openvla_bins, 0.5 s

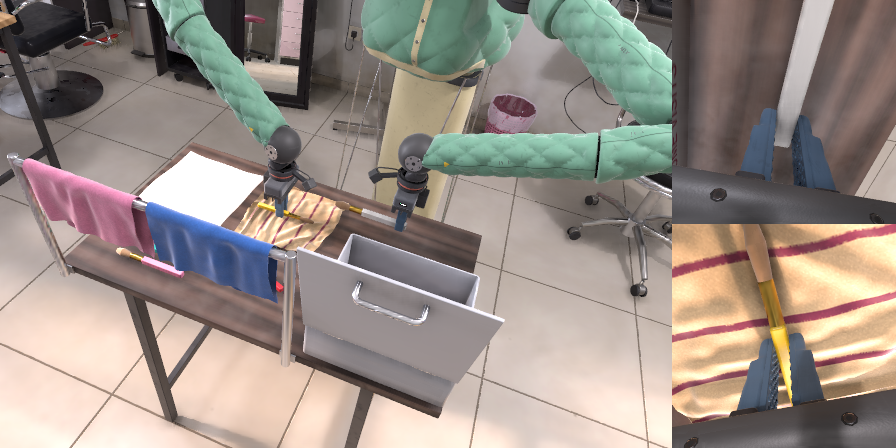R -144 -36 1284, -9 72 69, -35 63 -70, 11. L 158 -2 1189, -9 71 69, 35 -63 69, 15. Camera 1653, 10 -72 -69

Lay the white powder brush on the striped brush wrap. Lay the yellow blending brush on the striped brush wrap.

129 123 123 129 128 128 65 125 127 128 128 128 128 22
